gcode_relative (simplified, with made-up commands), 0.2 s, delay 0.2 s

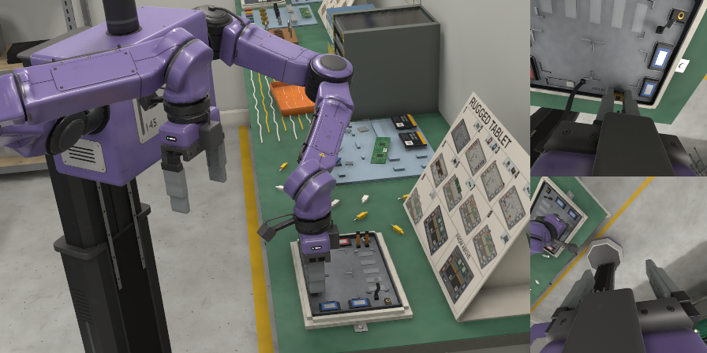R 370 -248 333, 0 0 -100, 0 -100 0, 94. L 453 -39 40, 1 0 -100, 55 -84 0, 19. Base. Camera 1003 -1065 882, -47 75 -46, 87 49 -8

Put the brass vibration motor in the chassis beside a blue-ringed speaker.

T2 G91 G1 X-0.1 Y0.6 Z-3.6 A0.0 B0.0 C0.0 S15.1
